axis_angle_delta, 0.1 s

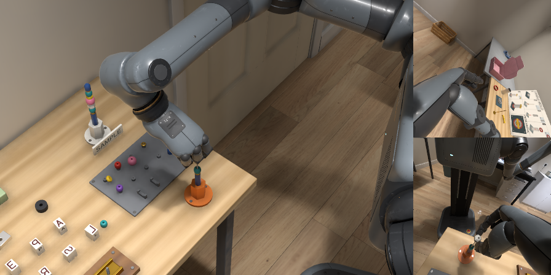R 469 31 164, -5 -28 -96, -88 46 -9, 3, tips 16 33 124, 25 60 125, 6 44 68, -13 42 60. L 245 505 343, 95 -18 -27, -7 -92 39, 96, tips 17 13 122, 29 -106 123, 6 -107 125, -18 -107 121. Base. Camera 227 724 1099, 19 -60 -77, -95 -30 0

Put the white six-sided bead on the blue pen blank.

right position: -0.1 -0.1 -2.5; rotation: -0.07 -0.82 0.56 0.1; gripper: 0.1; thumb: 0.1 0.4 -0.1; index: 0.0 -0.4 -0.1; middle: 0.0 0.0 0.0; ring: 0.0 0.0 0.0
left position: 0.0 0.0 0.0
base: 0.0 0.0 0.0
